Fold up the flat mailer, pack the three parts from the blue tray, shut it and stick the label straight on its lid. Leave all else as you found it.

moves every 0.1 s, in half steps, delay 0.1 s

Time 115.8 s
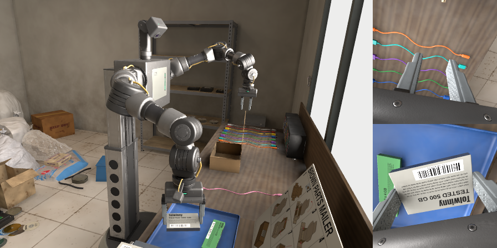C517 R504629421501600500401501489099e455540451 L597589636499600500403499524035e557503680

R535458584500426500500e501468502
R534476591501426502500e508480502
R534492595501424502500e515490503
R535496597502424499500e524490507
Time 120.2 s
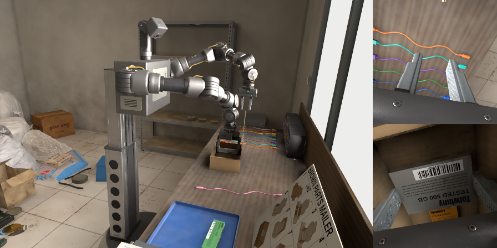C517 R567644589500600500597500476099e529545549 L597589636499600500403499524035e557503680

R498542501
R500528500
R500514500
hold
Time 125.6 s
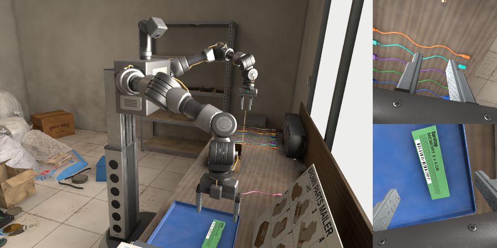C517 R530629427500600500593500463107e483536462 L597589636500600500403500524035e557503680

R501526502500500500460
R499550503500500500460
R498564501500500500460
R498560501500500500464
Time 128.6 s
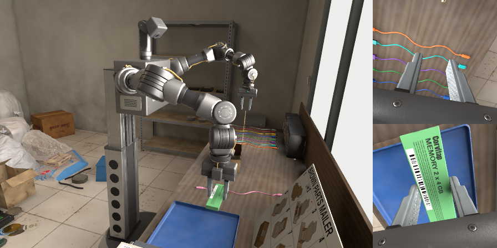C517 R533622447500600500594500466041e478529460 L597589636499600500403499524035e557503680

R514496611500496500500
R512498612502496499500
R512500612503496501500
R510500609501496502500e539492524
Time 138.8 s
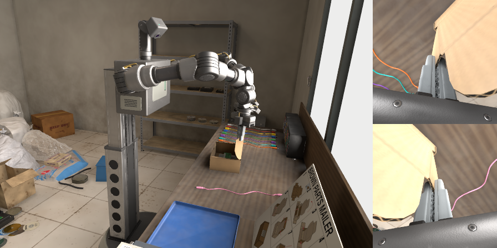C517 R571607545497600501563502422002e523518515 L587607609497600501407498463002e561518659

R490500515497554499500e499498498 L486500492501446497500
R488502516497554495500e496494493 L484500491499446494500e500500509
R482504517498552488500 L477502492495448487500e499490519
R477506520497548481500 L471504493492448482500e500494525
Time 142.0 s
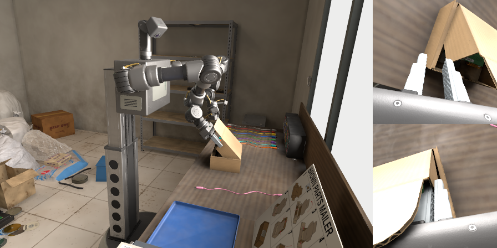C517 R552620557569571482471505404002e528523542 L559617622534587464493464407024e560525692

L502484512455500555500
L497480499448498554500
L497478490443498554500e446552580
L496476484442498553500e461552554
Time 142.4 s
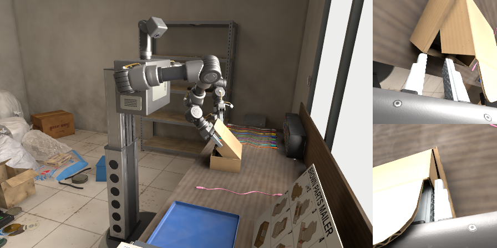C517 R551620557569571482471504405002e528523541 L559614624503578437513437423024e548535723

L498472483442498553500e471556534
L497472481442496553500e478560522
L498470483442496553500e484568509
L498472483442496553500e488576500
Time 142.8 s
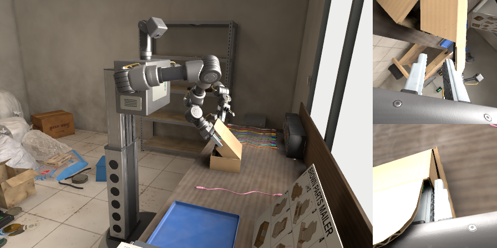C517 R551620557568571482471504405002e528523541 L558608620481543412542422453024e541546731

L498474485446496551500
L496478477458498539500
L493484467471498523500
L490490453485498510500
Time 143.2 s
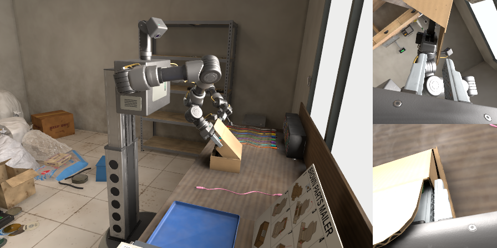C517 R551620557568571482471504405002e528523542 L557603616475505403566428479024e539561730

L489496447
L488498445
L489500451
L492500470
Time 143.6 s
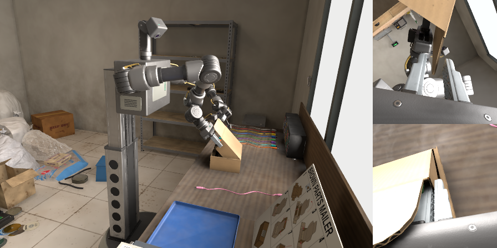C517 R551620557568571482471504405002e528523542 L555602606476500403568429483024e542566724

L496502489
hold
L500500500
hold
hold
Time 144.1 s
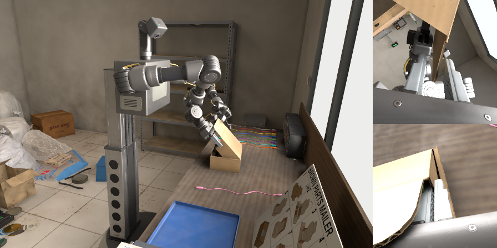C517 R551620557568571482471504405002e528523541 L554602603476500403568429483024e543568721

R489494504500500500540e498482529 L500500500500500500493
R476484506501502502540e492466552
R471478502502504504540e491462537
R473480492502506508538e492466498
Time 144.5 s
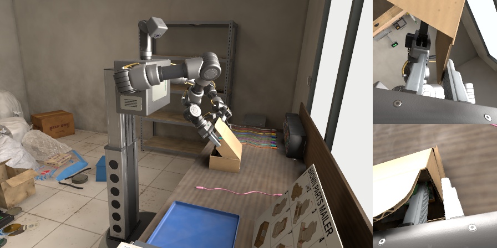C517 R549618557568571482470505405027e528520547 L554602603476500403568429483017e543567721

R477482474506512515500 L499500498500500500493
R481484458507518521500
R487484443509522529500 L501502497501500502497
R487484436512524534500e468470351
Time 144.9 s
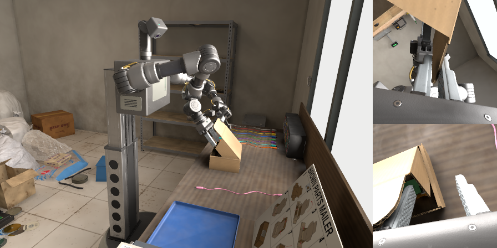C517 R544615551557579479460504408058e525512539 L554602603476500403568429483005e543568721

R488480433513526536500e459474356 L497502499500500500497
R487478436513528536500
R493470451514532529500
R497460470513536523500 L498502501501502497500
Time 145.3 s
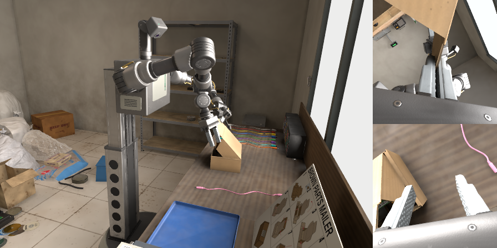C517 R541611538531593478443500418058e518506511 L554602603476500403569429483002e543568721

R503452485511538517500 L498504501499502489500
R507446501508538510500 L496508502495502475504
R513440516505540502500 L492514502491502459500
R517438532504542498500e493456536 L490520503487502448500e506498494
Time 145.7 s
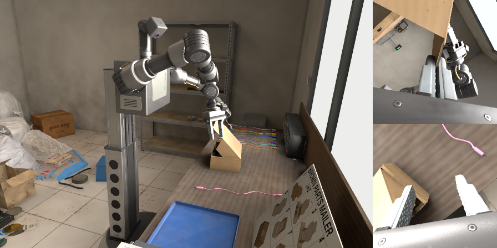C517 R542600536516596479423499437058e512499505 L554603603475500403559421485002e543568721

R519444542504542495500e497454552 L489524504485500440500e508498493
R518454549505542497500e501466556 L490526503484500434500e503502494
R518468557507540501500 L492528502485500431500e502506495
R516484562507538505500 L494528501483500432500e504508491
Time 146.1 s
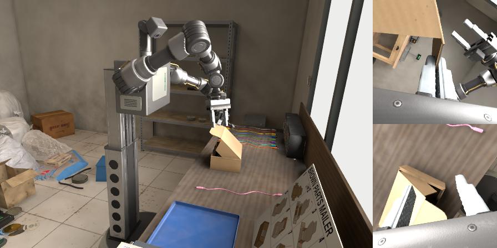C517 R546589545512597478407503463058e511491514 L551608604475500403520402495002e544568720

R513504566508534507500 L498528501484500434500
R512518571510530510500 L500528500484500434500
R513526573511528512500 L504526498485500435500
R512530571511526512500 L506524499484500438500
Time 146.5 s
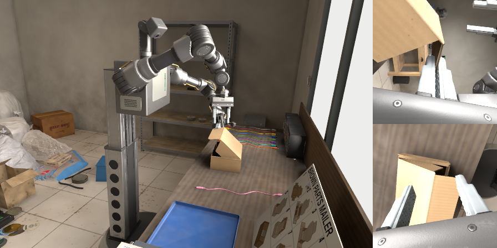C517 R549590559501599483401499486058e516494524 L551614604475500403474404507002e545570718

R510532572513526511500 L508522498484500438500
R510532572513526511500 L510520497485498440500
R509532570511526512500 L510516497485498444500e510502481
R509532570510526510500 L510512497488500454500e509500484
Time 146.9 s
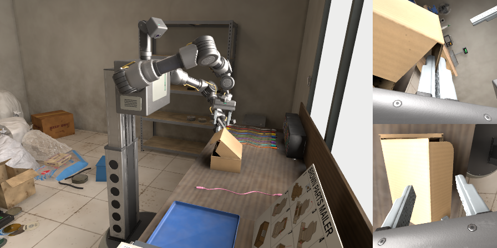C517 R551597574490599493401490505058e522503533 L552618604475500403436425516002e546572715

R511530565510524510500 L505504497495500478500e504502491
R510528559512524509500 L498498501500500504500
R506528544508518507500 L492492502508500530500
R504530528504510503500 L488486502511500549500
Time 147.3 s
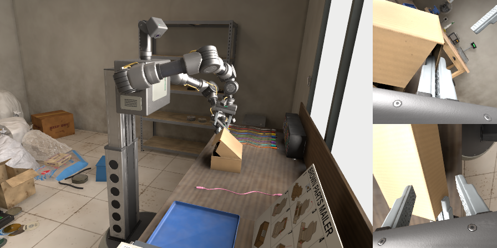C517 R553603588482598502404482522058e526512541 L553619603475500403429432518002e547571713

R502530515503504501500 L486482503514500558500
R501528511503502501500 L488480502514500563500
R500528504 L492480502515500560500
R498526501 L494482501513500552500e497492511
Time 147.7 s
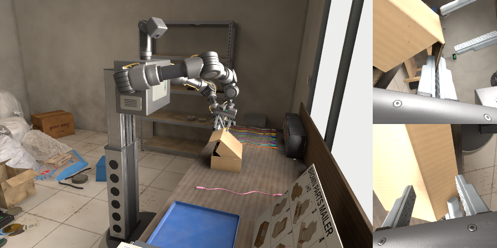C517 R554609591481598505405480524058e527518544 L551615604475500403464407509002e545571717

R499516498 L496488500507500533500
hold
hold
R500500500
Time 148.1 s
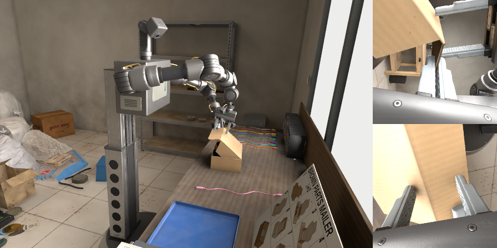C517 R554612591481598505405480524058e528521544 L550613604475500403483401504002e544570718

hold
L498500501500500500524
hold
hold
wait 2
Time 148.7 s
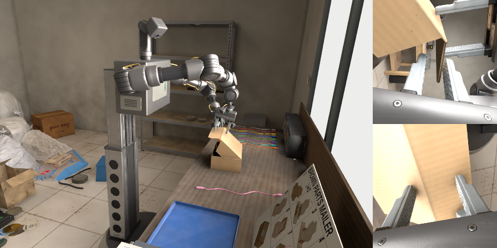C517 R554612591481598505405480524058e528521544 L550613604475500403484401504026e544570718

hold
L503498510
L508498530
L514500550
L518500561500498500500
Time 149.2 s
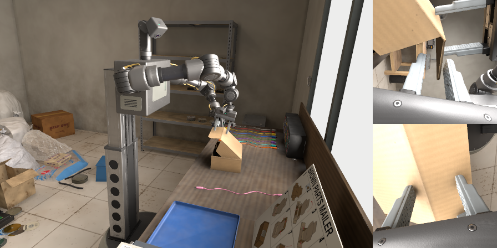C517 R554612591481598505405480524058e528521544 L551613607475500403483401504026e543569720

L531502556500500488500
L553504542501506470500
L575508525501512449500
L595512514503514435500
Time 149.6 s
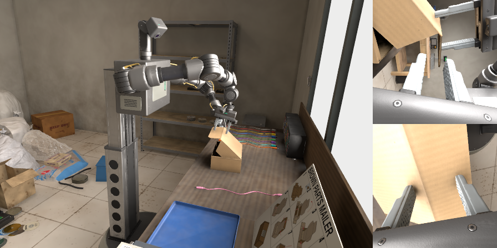C517 R554612591481598505405480524058e528521544 L558614618475503403474404504026e541566725

R499500498500502500500 L601518508502516430500
L600522504503516427500
L594532492502516426500
L582544480502516426500
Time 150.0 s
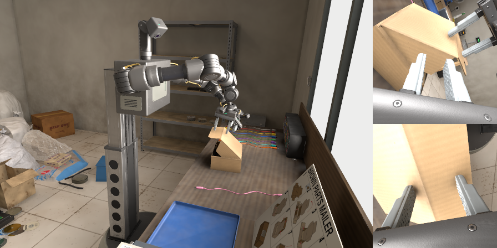C517 R554612591481598505405481525058e528521544 L578617621469518407432427509026e550561714

L576558467502516426500
L569566460502514426500
L560566451502512433500
L543560442503510443500
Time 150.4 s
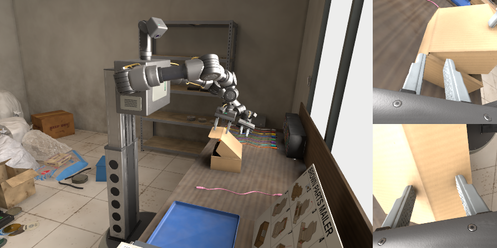C517 R554612591481598505405481525058e528521544 L594628615472534410406472518026e557563697

L519548430501508461500
L496538418
L481528419
L476520428
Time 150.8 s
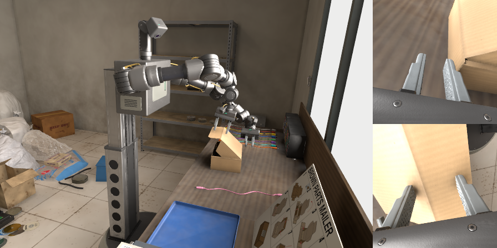C517 R554612591481598505405481525058e528521544 L599638601478542412403500524026e559570681

L476512449502498499500
L477506467
L484500484
hold
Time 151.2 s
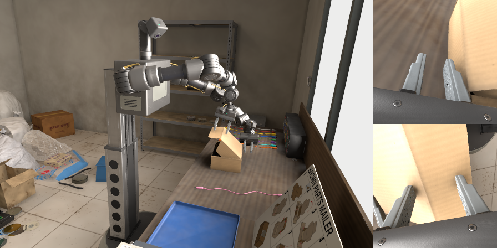C517 R554612591481598505405481525058e528521544 L595641590479543412403500524026e559570675

hold
hold
hold
R500504500499498494500e498490501
R503508501496498484500e498490496
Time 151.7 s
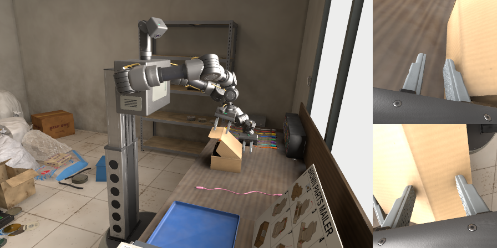C517 R554612591481598505405481525058e528521544 L594641589479543412403500523026e559570675

R505512502493498474500
R505516502492498468500
R507520501492498465500
R507524501494500464500
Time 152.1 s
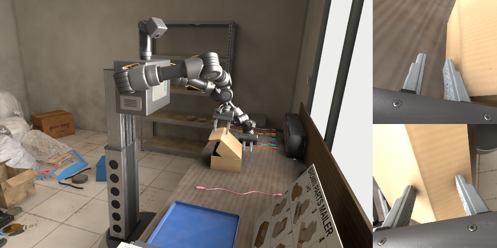C517 R555614591497600500403497524058e527519543 L594641589479543412403500524026e559570675

R511526499494500469500
R515528498495500475500
R519528497497500486500
R522528495498500496500
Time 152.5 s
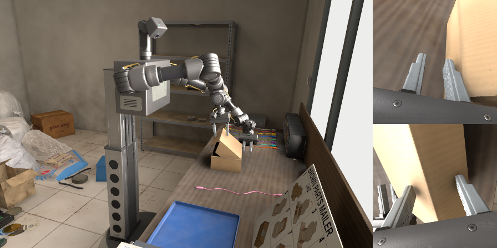C517 R556619591519598496405519523059e528521544 L594641589479543412403500524026e559570675

R520528496499500498500
R512528498499500494500
R504530498495500482500
R497530499493500474500e504534511
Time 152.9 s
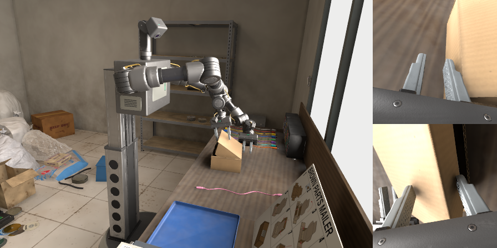C517 R559625590522597495405523523059e528525545 L594641589479543412403500524026e559570675

R496528500493500472500
R496522500496500480497
R497514499498500496496
R497506499501500511508
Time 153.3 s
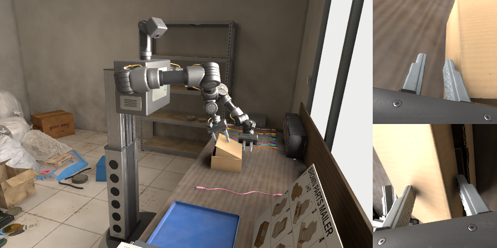C517 R558630590539592491411540521059e529530548 L594641589479543412403500524026e559570675

R496504500504500523500
R494504501508502532500
R494504501509502536500
R494504501509500536500
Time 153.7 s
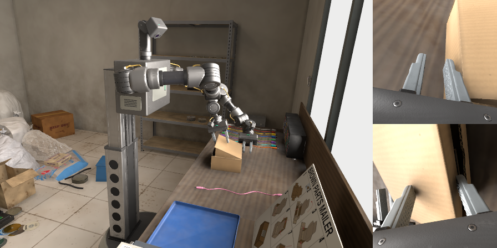C517 R558630591527596493407528523059e529531545 L594641589479543412403500524026e559570675

R492504502508500535500
R492506502508500532500
R492514502506500524500
R492520502
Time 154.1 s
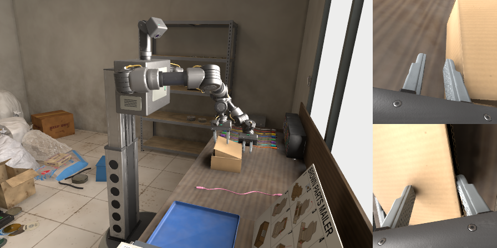C517 R556630591506600498403506523059e529532543 L594641589479543412403500523026e559570675

R492526502502500508500
R494528501
R496528500
R497524499
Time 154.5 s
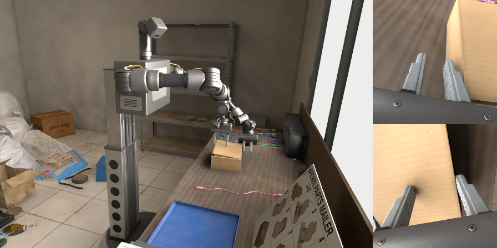C517 R555634591501600499403501523059e530536544 L594641589479543412403500523026e559570675

R497516499
hold
hold
R497490499501500502483 L509494513500500500474
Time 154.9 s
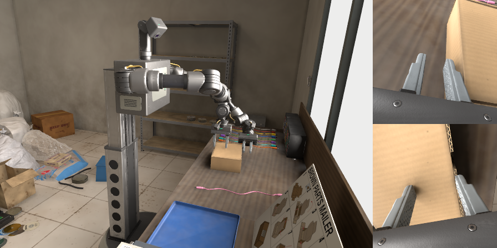C517 R555635591500600500403500523057e530537544 L594641589479543412403500523026e559570675

R496464497e499466494 L518484529
R498434492 L523474542
R496416484 L523468546502498499500
R491410471 L520462544510492501500e511448549
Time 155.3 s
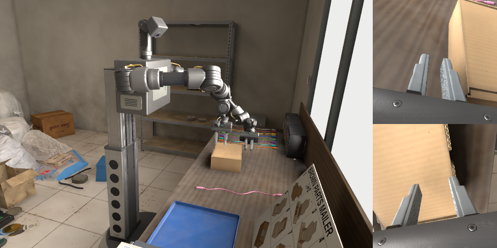C517 R555628591500600500403500523040e529531542 L597638594479543412403500523011e559568678

R490412457 L518454540522486502500e512418562
R491430459 L514448538528482501500e508400560
R492448470 L510442543530482500500e503400551
R494474485 L499450551530482500500e496418555
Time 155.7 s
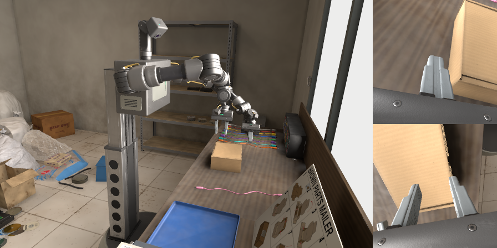C517 R553611584500600500403500523040e527519533 L601629603486553416401497514000e561553689

L487456560528484501500e485434563
L468468570523486501500e477446574
L452478579521488500500e467460580
L445484583519490501500e461472583
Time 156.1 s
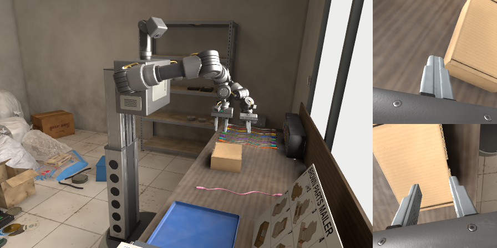C517 R553608582500600500403500523040e526516531 L598620615496568427400496501000e558538702

R499500498 L443486582519490501500e458476581
L443486582517490502500e456472573
L443486582517490502500e451480573
L444486581517490502500e449490569
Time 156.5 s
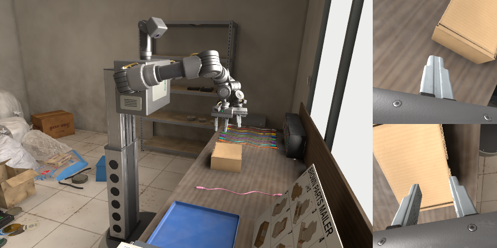C517 R553608582500600500403500523040e526517531 L587617632502577436400496493000e549533719

L443486582516488500500
L443486582516488500500
L443486582519490501500
L444486581517490502500
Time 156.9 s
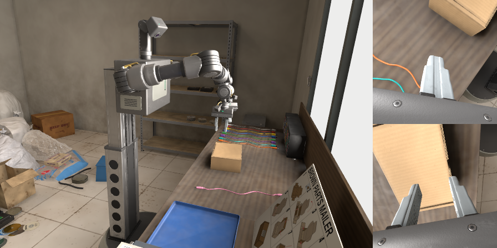C517 R553608582500600500403500523040e526516531 L575614650507584446401498484000e538530734

L448488575515490503500
L457490563513492502500e451510536
L470492544510494501500e464510529
L483496523505496502500
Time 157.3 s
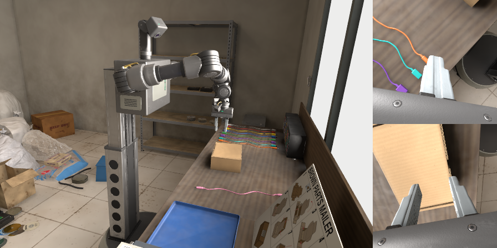C517 R553608582500600500403500523040e526516531 L565611665510590456403500478000e526530745

hold
hold
hold
hold
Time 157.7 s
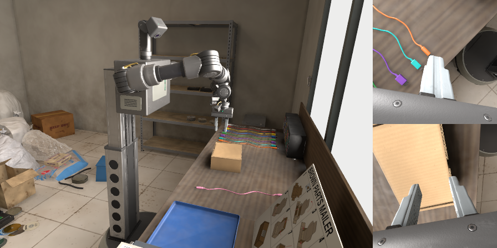C517 R553608581500600500403500523040e526516531 L562610668510591459403500476000e523531747

B500500496
L500500500 B500500486
B500500471
R500500496 L501500495 B500500455
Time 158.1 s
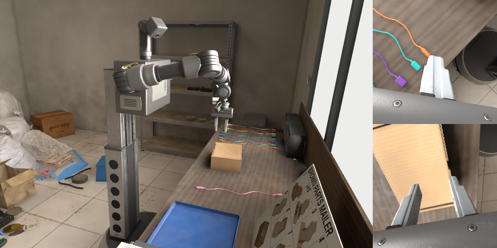C517 R552608580500600500403500525040e525516530 L563610667509590459403500477000e525531745

R500500493 B500500444
B500500435
R498500497500502500500 L499498496 B500500430
B500500428
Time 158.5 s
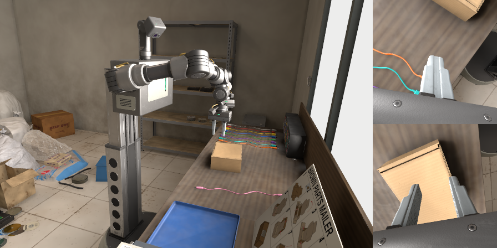C517 R546608561500600500408500540040e511516516 L571611645503591458400500493000e546531729

B500500430
B500500435
B500500444
L499500502 B500500457
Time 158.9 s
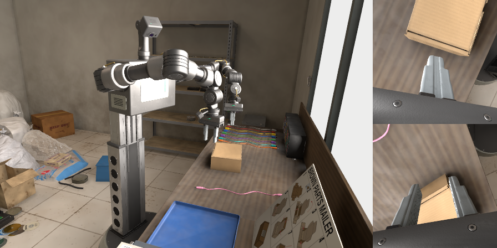C517 R533608539500600500419500559040e489516502 L575610615494591458401500514000e568531703

B500500471
L501500506 B500500485
R504498505500498500500 L501500506
R502500504 L501500506
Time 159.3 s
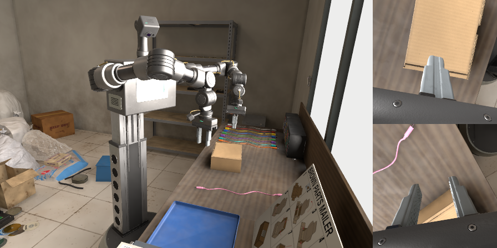C517 R525608530500600500425500567040e478516498 L574610602490591459403500524000e577531689

hold
R498500499
hold
hold
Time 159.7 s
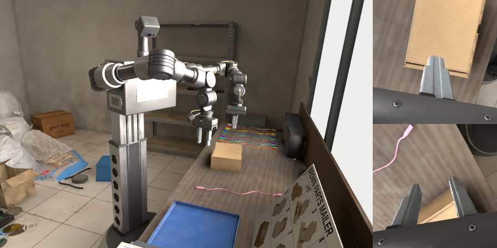C517 R526608530500600500425499566040e479517498 L575610602490591459403500524000e576531690

hold
R489500481498498496500 L501512503
R475502457495496489500 L498524506
R461504431492496483500 L496538507500498500500
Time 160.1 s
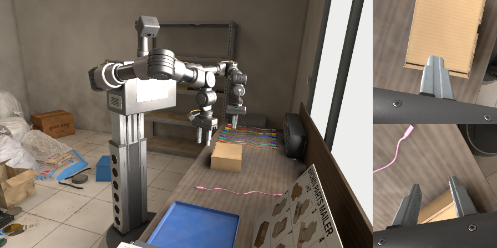C517 R525608529501600500424501565040e478516497 L575611603490591459403500524000e576532690

R451504415490494479500 L496544507
R446502404490492479500 L496540507
R444502403488492478500e406496421 L498530506
R444504403488492478500e400498427 L499516504
